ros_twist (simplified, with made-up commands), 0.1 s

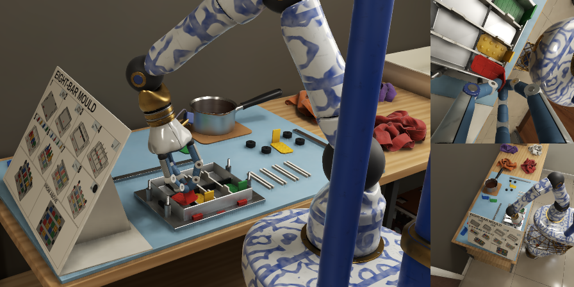R 338 183 98, -25 -24 -94, -97 6 24, 0, tips 0 -8 146, 5 5 144, -6 5 144. Base. Camera -595 789 701, 74 -53 -41, -57 -82 4

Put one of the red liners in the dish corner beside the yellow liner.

twist: {linear: {x: 0.020, y: 0.003, z: -0.011}, angular: {x: 0.01, y: -0.03, z: 0.00}}
gripper: {position: 0.026}
thumb: {thumb_x: 0.000, thumb_y: 0.000, thumb_z: 0.000}
index: {index_x: 0.000, index_y: 0.000, index_z: 0.000}
middle: {middle_x: 0.000, middle_y: 0.000, middle_z: 0.000}
cmd_vel: {linear: {x: 0.000, y: 0.000}, angular: {z: 0.00}}
